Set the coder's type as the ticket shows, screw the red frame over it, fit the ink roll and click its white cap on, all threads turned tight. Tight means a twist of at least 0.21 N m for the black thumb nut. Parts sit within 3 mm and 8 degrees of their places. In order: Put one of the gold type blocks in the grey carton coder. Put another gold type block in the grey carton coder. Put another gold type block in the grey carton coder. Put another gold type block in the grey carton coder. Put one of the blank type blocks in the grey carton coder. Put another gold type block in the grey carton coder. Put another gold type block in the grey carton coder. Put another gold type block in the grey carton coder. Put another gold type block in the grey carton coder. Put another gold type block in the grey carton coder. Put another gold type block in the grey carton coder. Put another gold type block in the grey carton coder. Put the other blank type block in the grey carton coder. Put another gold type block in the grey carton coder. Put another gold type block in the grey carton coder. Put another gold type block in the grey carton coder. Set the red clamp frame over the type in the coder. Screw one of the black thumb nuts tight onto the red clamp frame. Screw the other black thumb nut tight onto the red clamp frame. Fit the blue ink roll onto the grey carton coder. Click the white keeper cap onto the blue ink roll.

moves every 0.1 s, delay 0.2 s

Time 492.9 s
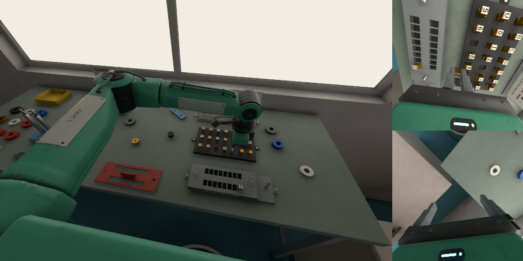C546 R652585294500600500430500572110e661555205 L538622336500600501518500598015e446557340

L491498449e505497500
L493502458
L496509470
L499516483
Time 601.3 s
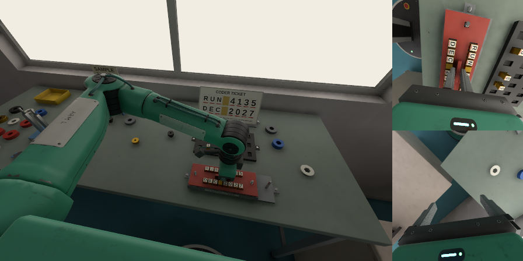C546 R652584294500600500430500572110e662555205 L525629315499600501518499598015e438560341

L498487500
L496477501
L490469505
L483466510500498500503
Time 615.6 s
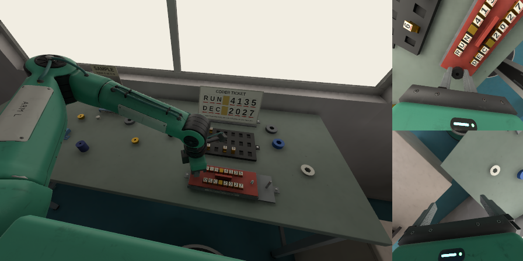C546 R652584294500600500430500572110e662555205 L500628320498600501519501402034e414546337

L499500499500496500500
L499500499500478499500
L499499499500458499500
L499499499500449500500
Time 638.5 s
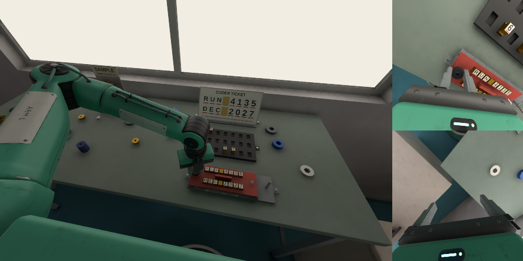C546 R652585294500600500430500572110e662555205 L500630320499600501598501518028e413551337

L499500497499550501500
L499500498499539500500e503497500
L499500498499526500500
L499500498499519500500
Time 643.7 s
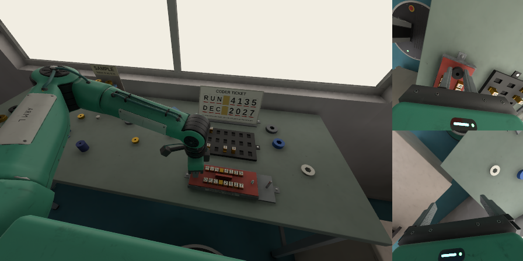C546 R652584294500600500430500572110e662556205 L500629320498600501508499600028e412553337

L499499498500529500500
L499499498499521500500e503496500
L499499498499519500500
L499499498500518500500
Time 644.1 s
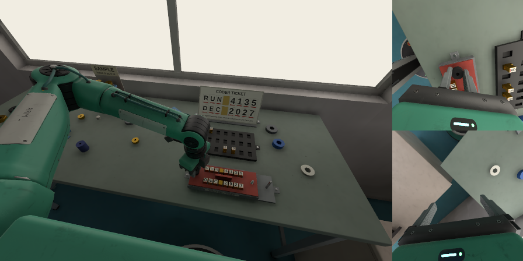C546 R652584294500600500430500572110e662555205 L500629320499600501557500582028e412552337

L499499498500519500500
L499499498500529500500
L499499498499544501500
L499499498499552501500e502495501
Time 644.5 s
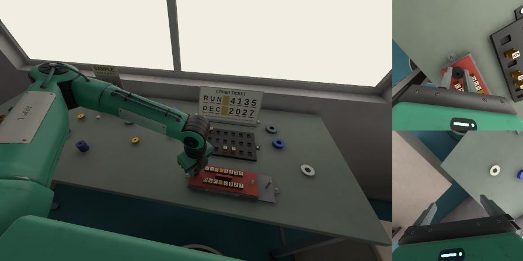C546 R652584294500600500430500572110e662555205 L500629320499600501581500558028e413551337

L499500497500554500500
L499500497499555500500
L499500497499555501500
L499500497499555501500e501496501
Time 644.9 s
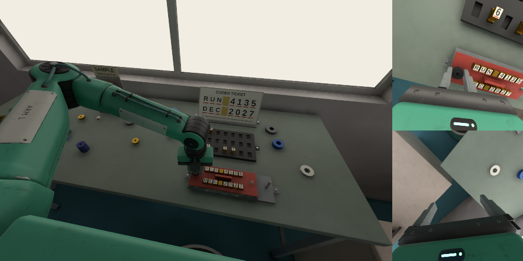C546 R652585294500600500430500572110e662555205 L500630320499600501599502486028e413550337

L499500497499555500500
L498500498499554500500
L498500498499553501500
L498500498499538501500e504496500
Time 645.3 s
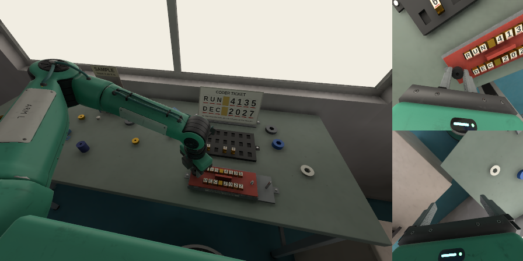C546 R652585294500600500430500572110e662555205 L500630320499600501557502418028e414549337

L498500498499517500500
hold
L498500498500501500500
hold
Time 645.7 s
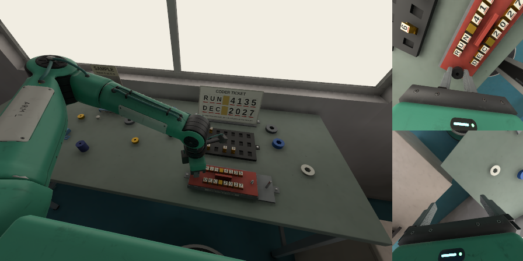C546 R652584294500600500430500572110e662555205 L500629320499600501516501401028e414547337

L499499499
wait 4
L499499499500500500511
hold
hold
hold
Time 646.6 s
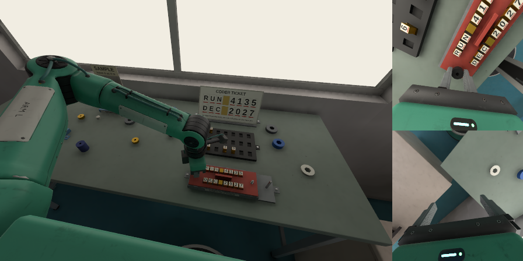C546 R652584294500600500430500572110e662555205 L500629320499600501515501401031e414547337

L499500499500489500500
L498500499500469500500
L498500499500455500500
L499499499501451500500e499501501
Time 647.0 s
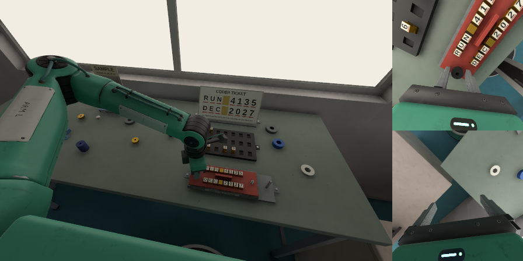C546 R652584294500600500430500572110e662555206 L500629320499600501518501402039e414547337

L499499499501451500500
L499499499501451500500e501502500
L499500499500451499500
L499499499500451499500
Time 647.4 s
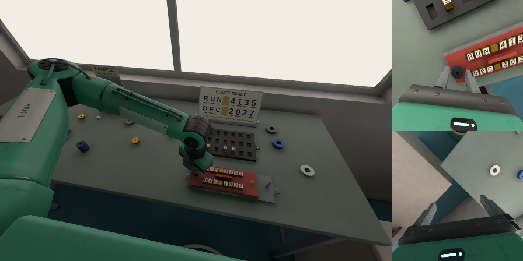C546 R652584294500600500430500572110e662555205 L500629320498600501575502433039e414549337

L498499499500451500500e501502500
L499500499501451500500
L500499499501451500500
L499499499500451499500e499502500
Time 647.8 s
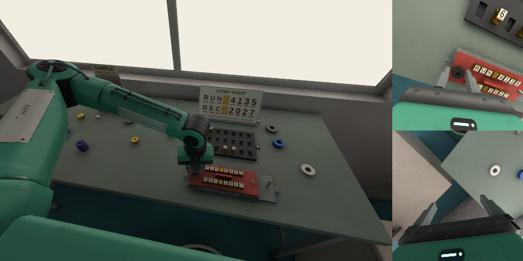C546 R652583294500600500430500572110e662555206 L500628320498600500599502511039e413549337

L498500500500451499500
L498500499500451500500
L499500499500463500500
L500499500500482500500
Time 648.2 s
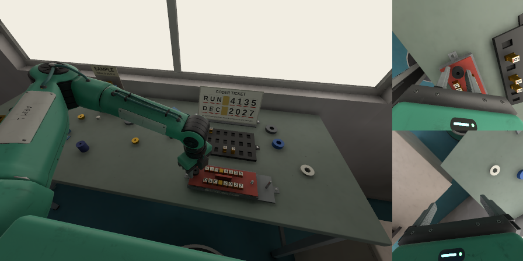C546 R652584294500600500430500572110e662555205 L500629320499600501565500576039e412551337

hold
L499499499
hold
L499499499501500500486
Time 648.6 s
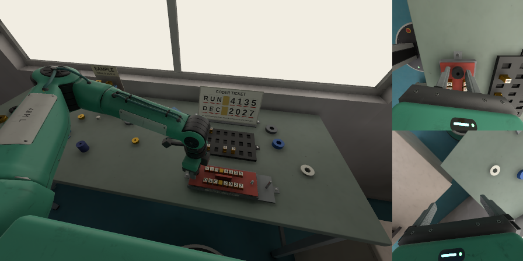C546 R652584294500600500430500572110e662555205 L500629320498600500536500593039e412553337

hold
hold
hold
L499499498500512500500
L499499498499531500495e503496500
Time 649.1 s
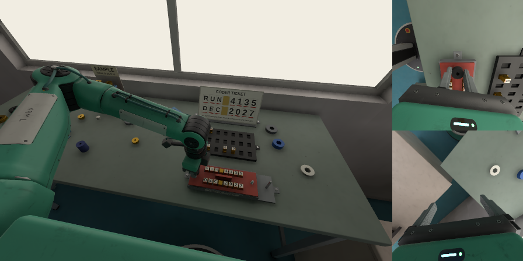C546 R652584294500600500430500572110e662555205 L500629320498600501535500594029e413553337

L499499498499544500500
L499499498499548500500
L499499498499549501500
L498500499500549501500e501495501
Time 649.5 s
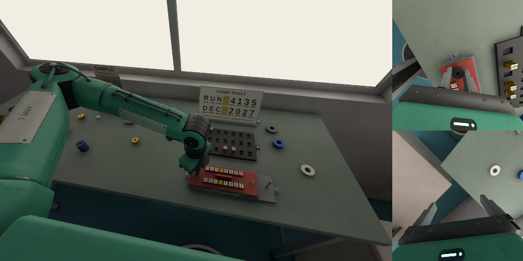C546 R652584294500600500430500572110e662555205 L500629320499600501569500573029e413551337

L499499499500500500500
hold
hold
hold
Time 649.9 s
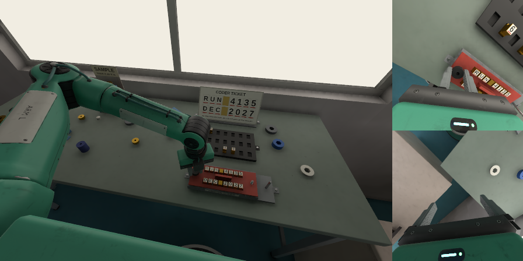C546 R652584294500600500430500572110e662555205 L500630320498600501593501536028e413551337

hold
L499499500500500500490
hold
hold
L499499500500503500500
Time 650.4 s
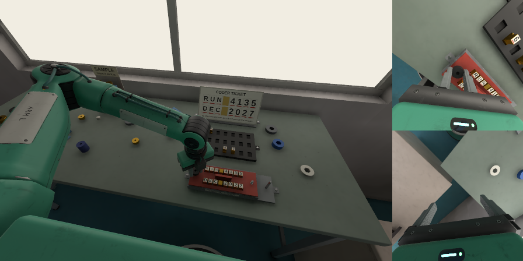C546 R652584294500600500430500572110e662555205 L500630320499600501590501543027e413551337

L499499500500507500500
L499499500500511500500
L499499500500513500500
L499499500500510500500
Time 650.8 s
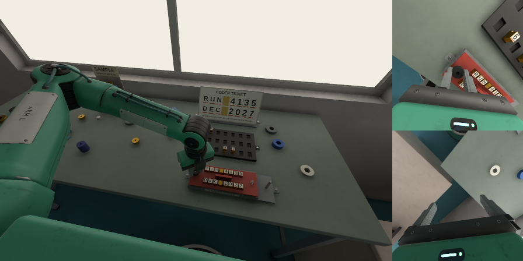C546 R652584294500600500430500572110e662555205 L500630320498600500593501537027e413551337

L499499500500506500500
hold
hold
L499499500500502500515
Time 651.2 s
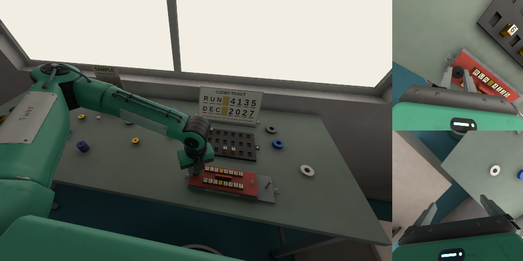C546 R652584294500600500430500572110e662555206 L500630320498600500596501528027e413551337

hold
hold
hold
L499498498
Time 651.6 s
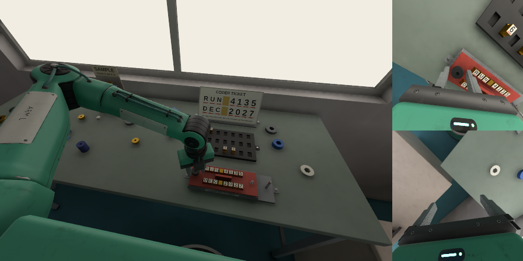C546 R652584294500600500430500572110e662555205 L500630320498600500596501527042e413551337

L499490499
L498481500
L496473504
L493469509501499500500
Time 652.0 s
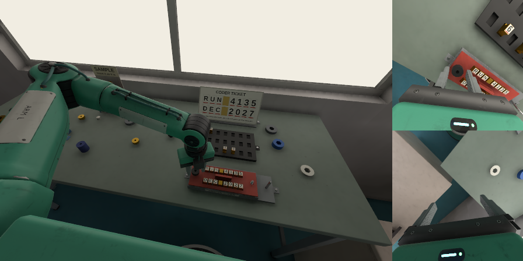C546 R652584294500600500430500572110e662555205 L500627320498600500596502526042e413550337

L490473516500496500500
L486480522500491500504
L483489529500486500500
L480496533500483500500e482498492
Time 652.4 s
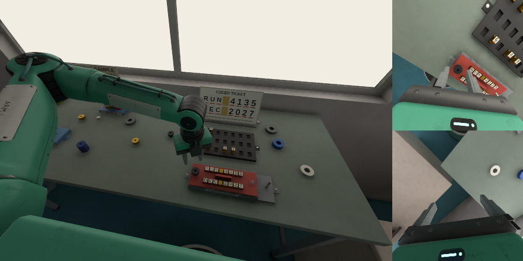C546 R652584294500600500430500572110e662555205 L497615325499600500595501531043e408544335

L479500534500483499500e481500491
L480501534501485499504e485503493
L480501535501486500500e486502494
L479502535500486500500
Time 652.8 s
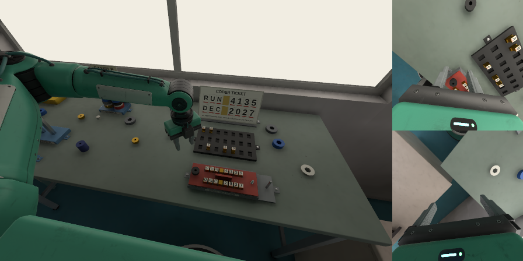C546 R652584294500600500430500572110e662555205 L489613340499600500585501553050e399542331

L479502534500485500500
L479502535501485500503
L480502534501486500500
L480502533500486500500
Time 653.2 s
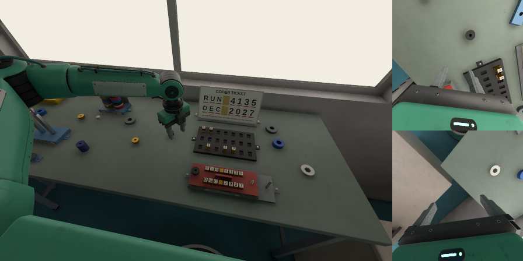C546 R652584294500600500430500572110e662555205 L480614356499600500571501570053e393544328

L483504528500485499500
L487508521501487499500e499504500
L490512515501493500500e503503502
L493514511500498500503
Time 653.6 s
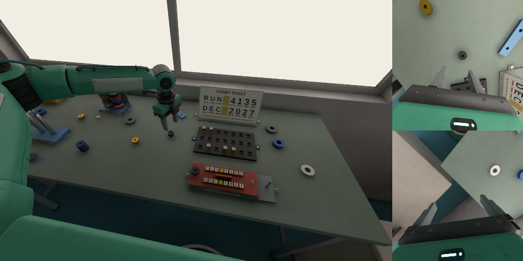C546 R653584294500600500430500572110e662555205 L472616369500600499554500584053e391546327

L495517507
L497518504
L498517501
L499513499
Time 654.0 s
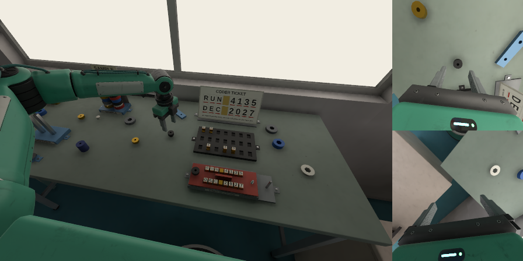C546 R652584294500600500430500572110e662555205 L470623374500600499550500586056e391549328

L499507499
hold
hold
L499501498500500500494
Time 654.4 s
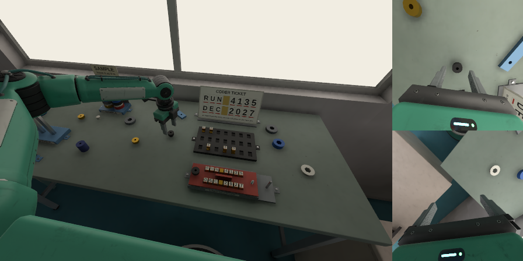C546 R652584294500600500430500572110e662555205 L470628374500600500551500586056e392552328

L499507498
L500514498501500500495
L500517499
L499516499
L499509498
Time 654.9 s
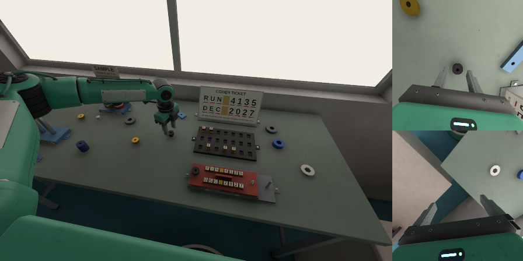C546 R653584294500600500430500572110e662555205 L470631374500600500551500586046e392553329

hold
L499499499500500500500
L499499500500500500479
hold
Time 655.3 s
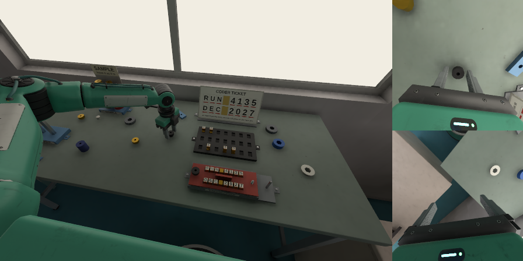C546 R653584294500600500430500572110e662555205 L470636374500600500551500586046e392556329

hold
L499499499
L499498499e502496501
L499491499500500500494
